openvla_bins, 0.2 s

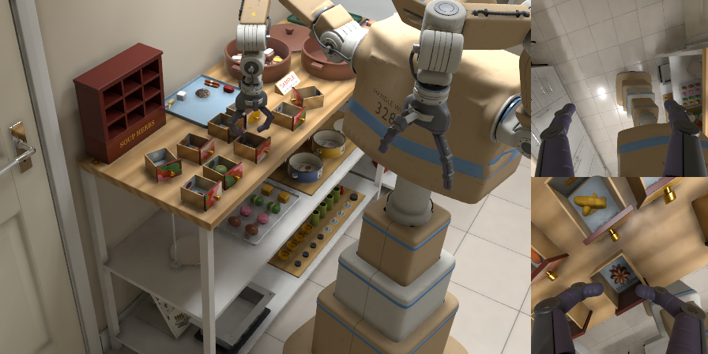R -44 -126 1913, -4 78 62, 94 -19 29, 41, tips 0 -29 130, 0 29 130. L 282 -24 1235, -3 78 62, -69 -47 55, 126, tips 0 75 146, 0 -74 147. Base. Camera 1158, 4 -78 -62

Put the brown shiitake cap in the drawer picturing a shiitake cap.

116 110 141 128 123 124 83 128 128 128 128 128 128 128 128 128 128 128 128 255 128 128 128 128 128 128 128 128 128
